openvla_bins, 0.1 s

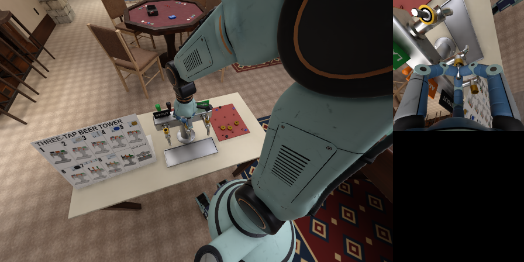R -42 -38 591, 0 53 85, -65 65 -40, 3, tips 0 -9 132, 8 5 132, -8 4 132. Base. Camera 741, 0 -53 -85

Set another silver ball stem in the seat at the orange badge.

128 129 130 128 128 128 0 128 128 128 128 128 128 128 128 128 128 128 128
